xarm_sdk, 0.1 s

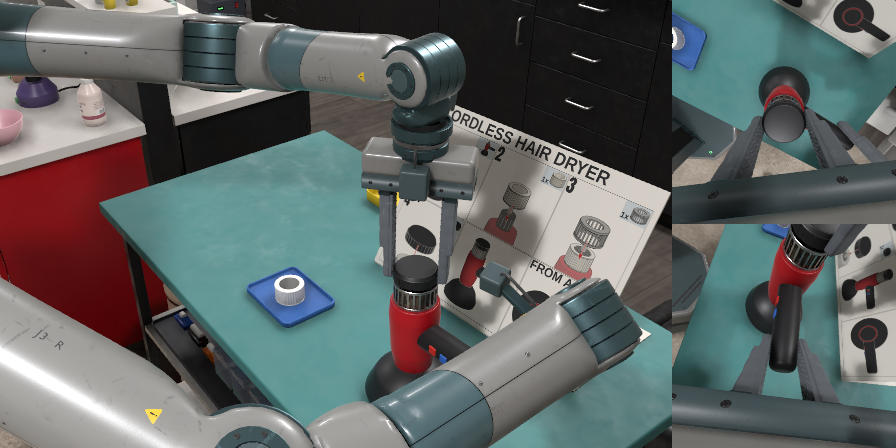R 701 -266 125, -4 64 -77, 93 31 20, 34. L 664 -151 214, 0 0 -100, 84 -55 0, 57. Base. Camera 344 -876 770, 24 81 -53, 95 -30 -3
right.set_servo_cartesian([701.3, -265.6, 125.3, 165.2, -37.2, 117.3])
right.set_gripper_position(224)
left.set_servo_cartesian([663.7, -150.6, 214.2, -179.8, 0.0, 56.6])
left.set_gripper_position(378)
base.move(0.0, 0.0, 0.0)

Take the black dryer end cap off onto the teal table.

right.set_servo_cartesian([701.4, -265.7, 125.0, 165.1, -37.1, 117.1])
right.set_gripper_position(158)
left.set_servo_cartesian([663.0, -151.3, 215.0, -180.0, -0.2, 90.4])
left.set_gripper_position(312)
base.move(-0.1, -0.1, 0.0)
